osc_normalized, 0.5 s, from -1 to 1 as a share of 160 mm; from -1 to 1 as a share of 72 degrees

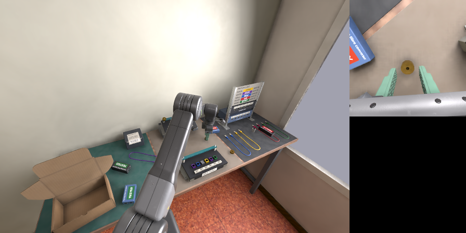R 506 -548 36, 0 1 -100, -86 51 0, 42. Base. Camera -87 -38 731, 75 -33 -57, -40 -92 0

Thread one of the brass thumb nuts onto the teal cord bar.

[-0.005, -0.010, -0.118, 0.000, 0.000, 0.000, 0.24, 0.000, 0.000, 0.000]
